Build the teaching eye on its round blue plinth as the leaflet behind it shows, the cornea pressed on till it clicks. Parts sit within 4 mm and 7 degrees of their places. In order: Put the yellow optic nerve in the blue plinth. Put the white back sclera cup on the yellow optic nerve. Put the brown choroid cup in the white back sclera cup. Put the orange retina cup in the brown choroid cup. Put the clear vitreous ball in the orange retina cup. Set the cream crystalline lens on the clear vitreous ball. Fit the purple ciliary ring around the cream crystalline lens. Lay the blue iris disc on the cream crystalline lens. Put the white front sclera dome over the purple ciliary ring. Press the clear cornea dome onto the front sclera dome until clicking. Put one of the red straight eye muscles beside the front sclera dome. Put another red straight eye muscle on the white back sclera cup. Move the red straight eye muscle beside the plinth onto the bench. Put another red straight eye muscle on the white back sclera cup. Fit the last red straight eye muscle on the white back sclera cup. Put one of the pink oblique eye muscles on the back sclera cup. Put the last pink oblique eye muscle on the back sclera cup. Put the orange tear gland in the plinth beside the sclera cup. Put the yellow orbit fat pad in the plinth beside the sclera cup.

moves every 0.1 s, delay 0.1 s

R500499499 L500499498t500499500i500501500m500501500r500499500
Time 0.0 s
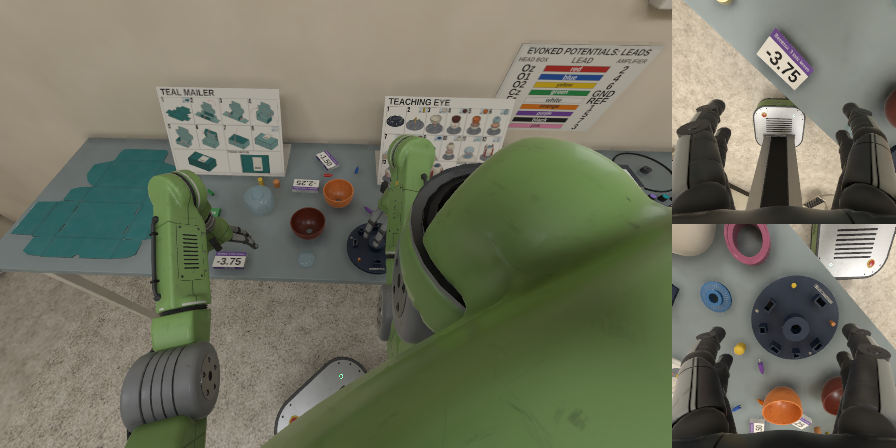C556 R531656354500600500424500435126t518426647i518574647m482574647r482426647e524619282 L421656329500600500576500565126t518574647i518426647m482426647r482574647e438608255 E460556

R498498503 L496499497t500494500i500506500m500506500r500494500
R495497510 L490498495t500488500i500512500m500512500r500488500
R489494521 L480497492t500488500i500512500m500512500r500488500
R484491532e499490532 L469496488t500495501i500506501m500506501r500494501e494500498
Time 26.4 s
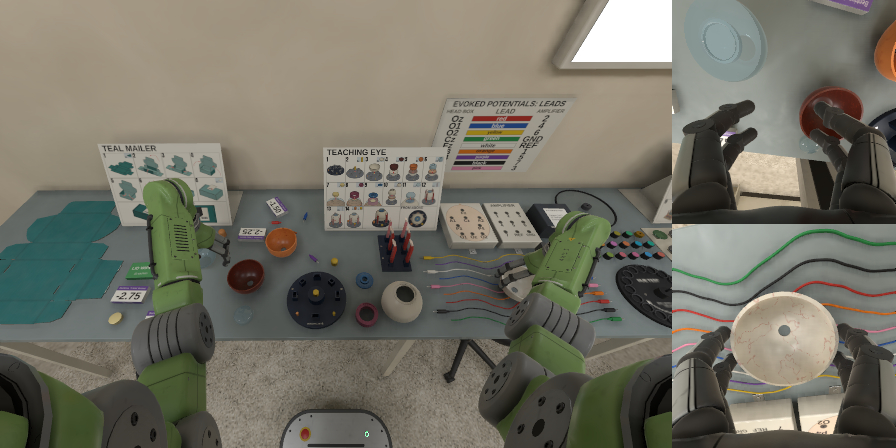C550 R635683345500600500401500512113t518435647i518564647m482565647r482436647e583617288 L402665354500600500599500515066t519541647i518459647m482459647r482541647e429613282 E500550

Rt500504500i500496500m500496500r500504500
Rt500504500i500495500m500495500r500504500
Rt500498500i500499500m500500501r500505500
Rt500500501i500498500m500498500r500501500
Rt500505501i500493501m500492501r500506501
Rt500510502i500486502m500485502r500513502
Rt500511501i500484502m500484502r500516502
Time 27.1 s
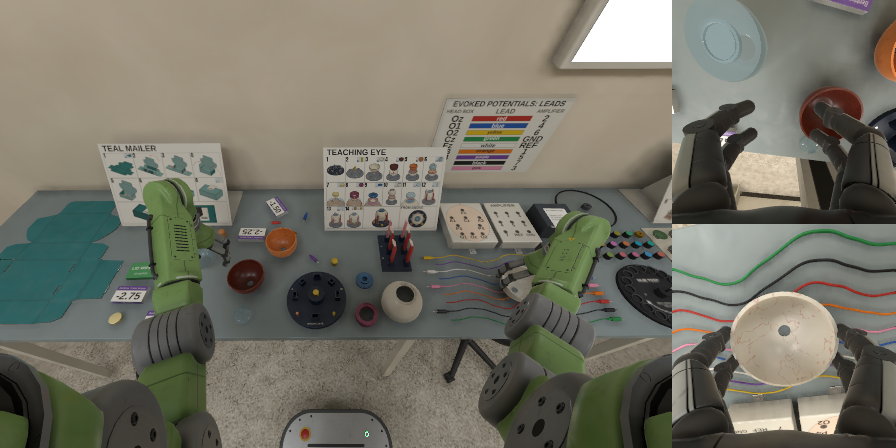C550 R635683345500600500401500512108t519437647i518561647m482561647r482439647e583617288 L402665354500600500599500515066t519541647i518459647m482459647r482541647e429613282 E500550

Rt500510502r500516502
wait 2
R499491499 Lt500504500i500496500m500496500r500504500
R497481499 Lt500509500i500490500m500490500r500509500
R489470498 Lt500514500i500485500m500485500r500515500
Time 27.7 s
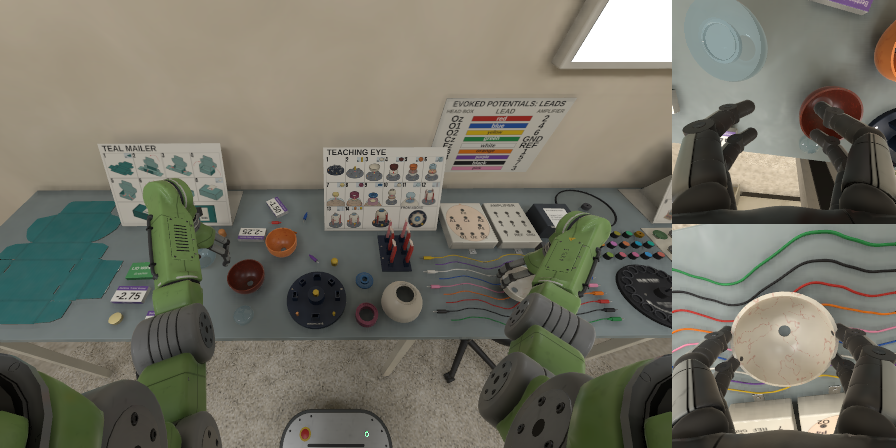C550 R635681345501600500401501512107t519437647i518561647m482561647r482440647e583616287 L402665354500600500599500515069t519543647i518458647m482458647r482543647e429613282 E500550

R478462497 Lt500517500i500482500m500482500r500517500
R464460497 Lt500516500i500481500m500482500r500519500
R453462497 Lt500515500i500483500m500483500r500517500
R445470496 Lt500511499r500511499
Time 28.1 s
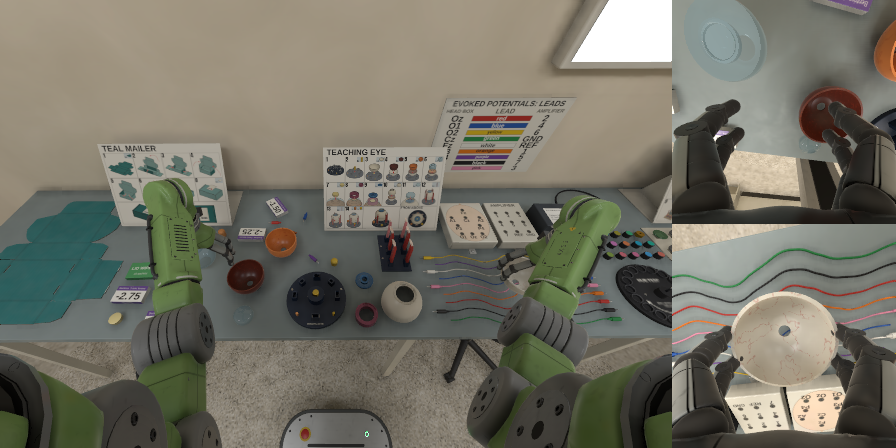C550 R624665344501600501401501512107t519437647i518561647m482561647r482440647e574616283 L402665354500600500599500515110t519562647i518437647m482437647r482563647e429613282 E500550

R440478496
R437487496
R437494495e470500485 Le500501501
R436498495
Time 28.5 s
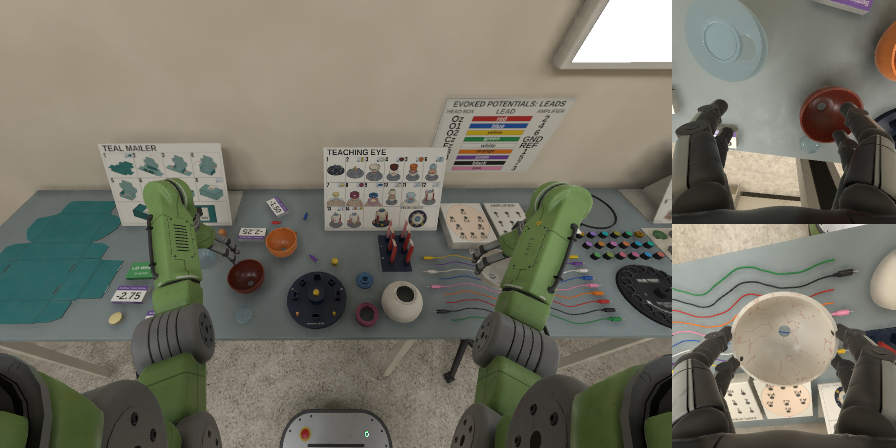C550 R598657343502600501401502512107t519437647i518561647m482561647r482440647e560618276 L402665354500600500599500515126t519571646i518429647m482429647r482571646e429613282 E500550

R436500495
R436501495
R436499495
R437499496
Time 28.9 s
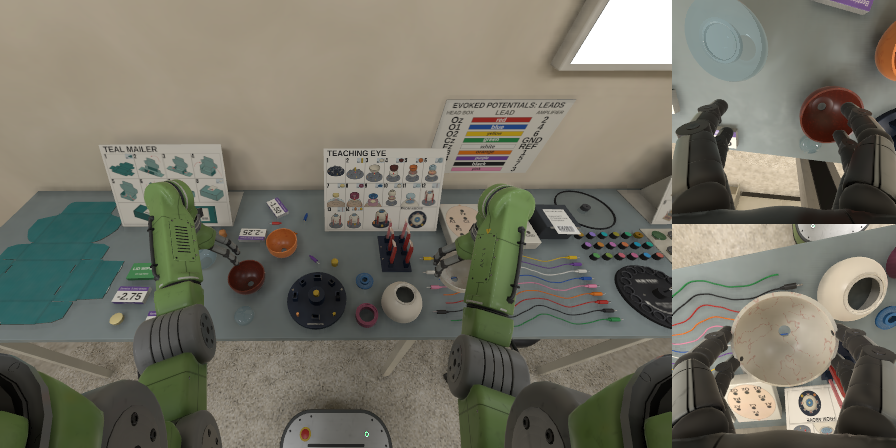C550 R571658341502600500401502512107t519437647i518561647m482561647r482440647e550621270 L402666354500600500599500515126t519571646i518429647m482429647r482571646e429614282 E500550

R437500496
R436501496
R436501497
R436501497
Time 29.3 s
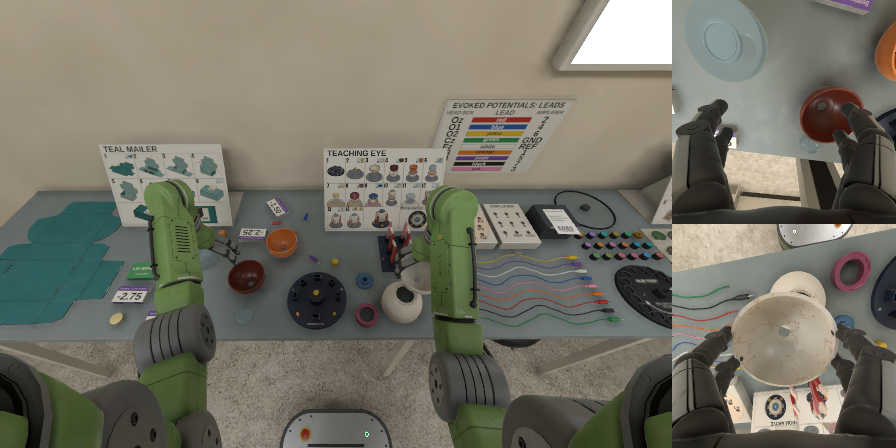C550 R547658340502600500401502512107t519437647i518561647m482561647r482440647e544622267 L402666354500600500599500515126t519571646i518429647m482429647r482571646e429614282 E500550

R437502497
R436502497
R437502497500500502500
R437502497
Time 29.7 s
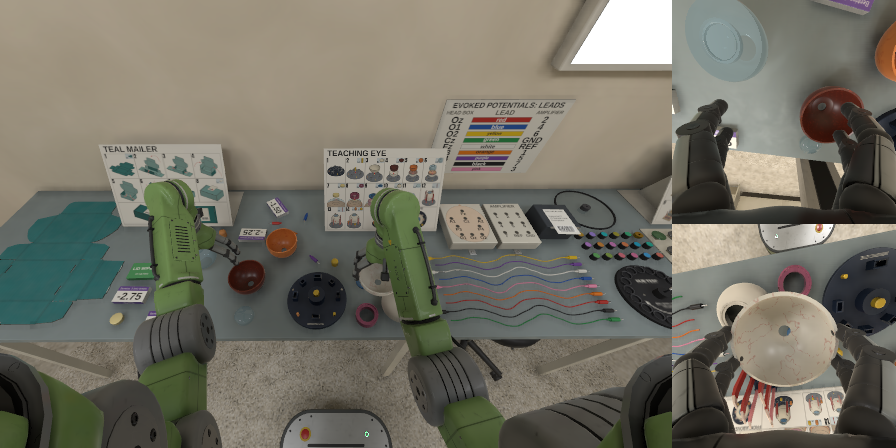C550 R516659339501600500401501512107t519437647i518561647m482561647r482440647e534624270 L402666354500600500599500515126t519571646i518429647m482429647r482571646e429614282 E500550

R437503496
R440504496
R445505497
R457509497
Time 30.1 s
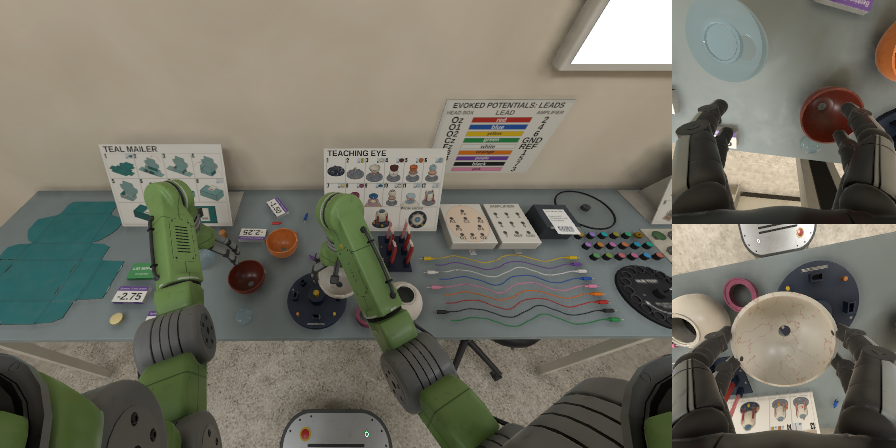C550 R493661338501600500401501512107t519437647i518561647m482561647r482440647e526625274 L402666354500600500599500515126t519571646i518429647m482429647r482571646e429614282 E500550

R471513498
R485513498
R494511498
R499506498
